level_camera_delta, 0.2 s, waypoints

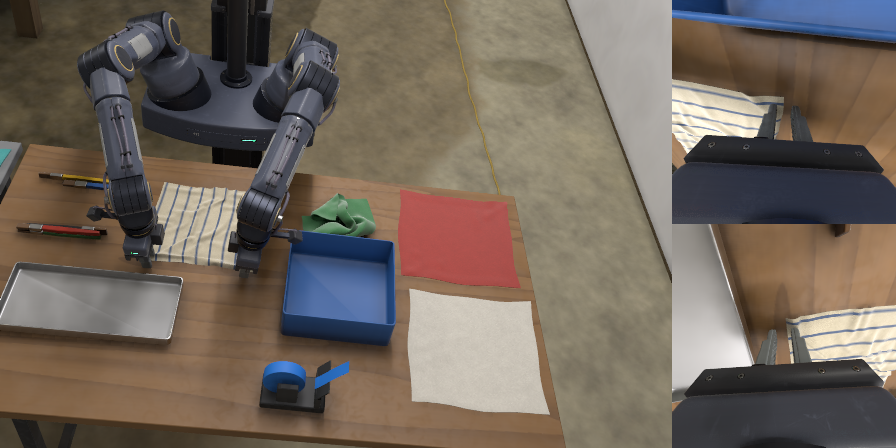R -261 1227 1005, 6 99 14, 3 -15 99, 20. L -49 1227 998, -10 98 15, -4 15 -99, 20. Base. Camera 1248, 9 73 68, 99 -12 0

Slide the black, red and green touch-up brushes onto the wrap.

R500499489492500502500 L499499489492499498503 B500500500
